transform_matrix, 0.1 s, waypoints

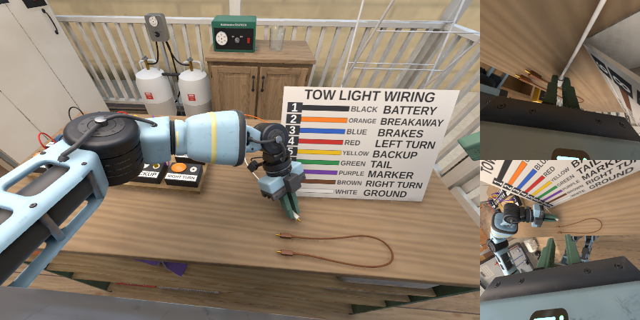R 424 -342 1142, 9 58 -81, -8 -81 -58, 21. L 430 -110 888, -42 -38 -82, 67 -74 1, 11. Base. Head 5 47. Camera 178 6 1346, 68 6 -73, 8 -100 0
right matrix: 0.992 -0.079 0.094 0.424 -0.119 -0.807 0.578 -0.342 0.031 -0.585 -0.811 1.142; gripper: 0.021
left matrix: 0.616 0.667 -0.418 0.430 0.548 -0.745 -0.382 -0.110 -0.566 0.006 -0.824 0.888; gripper: 0.011
base: 0.000 0.000 0.000
head: 0.083 0.822

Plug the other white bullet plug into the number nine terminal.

right matrix: 0.992 -0.075 0.100 0.424 -0.119 -0.810 0.574 -0.342 0.038 -0.582 -0.812 1.143
left matrix: 0.613 0.668 -0.421 0.431 0.547 -0.744 -0.384 -0.106 -0.570 0.005 -0.822 0.921; gripper: 0.000
base: -0.001 0.000 0.000
